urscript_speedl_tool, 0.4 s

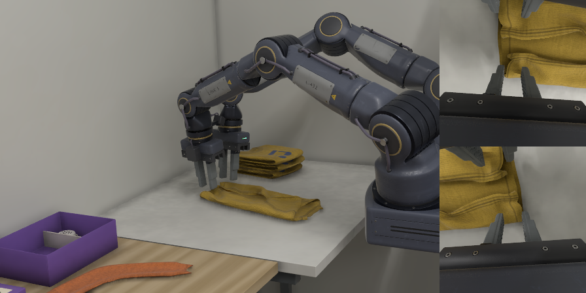R -5 541 1921, -8 99 -9, -70 1 71, 30. L -59 539 1844, 9 99 10, 74 0 -67, 28. Base. Camera 1362, -1 23 97, 100 5 0

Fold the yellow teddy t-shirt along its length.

speedl(in_tool([0.002, 0.000, 0.008, 0.01, 0.00, 0.02]), a=5) # right
rq_move(186) # right
speedl(in_tool([-0.003, 0.002, 0.008, -0.02, 0.01, 0.01]), a=5) # left
rq_move(191) # left
set_base([0.000, 0.000, 0.000])
